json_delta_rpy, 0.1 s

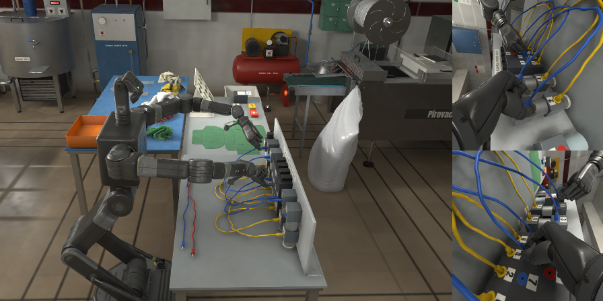R 658 17 108, 66 -1 -75, 1 100 0, 0, tips 16 39 125, 17 53 126, 6 44 65, -10 42 58, -22 41 53. L 655 281 177, 65 -1 -76, 0 100 -1, 14, tips 15 -27 125, 16 -67 126, 6 -44 74, -10 -40 66, -21 -39 60. Base. Camera 359 -1601 1181, 5 88 -48, 100 -5 3

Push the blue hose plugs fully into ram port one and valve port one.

{"right": {"thumb": {"thumb_x": -0.4, "thumb_y": -8.7, "thumb_z": 0.9}, "index": {"index_x": -1.8, "index_y": 9.5, "index_z": 1.1}, "middle": {"middle_x": 0.0, "middle_y": 0.1, "middle_z": 2.3}, "ring": {"ring_x": 0.0, "ring_y": 0.1, "ring_z": 1.7}, "little": {"little_x": 0.3, "little_y": -1.0, "little_z": 2.4}}, "left": {"grip": 0.12}}
